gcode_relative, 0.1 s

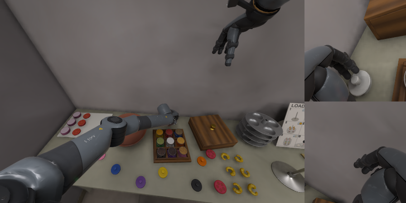R 577 -187 578, 0 0 -100, 100 0 0, 96, tips 17 -13 122, 29 106 123, 6 107 125, -18 107 121. L 678 -70 34, 0 0 -100, -81 58 0, 65, tips 16 -6 124, 27 -87 125, 6 -87 124, -13 -40 67. Base. Camera 133 11 724, 73 10 -67, 14 -99 0

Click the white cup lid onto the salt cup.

T2 G91 G1 X0.2 Y0.4 Z-1.4 A0.0 B0.0 C0.0 S56.4
T2 M100 (thumb) 0.1 -2.3 0.0
T2 M100 (index) -0.2 1.7 0.0
T2 M100 (middle) 0.0 1.7 0.0
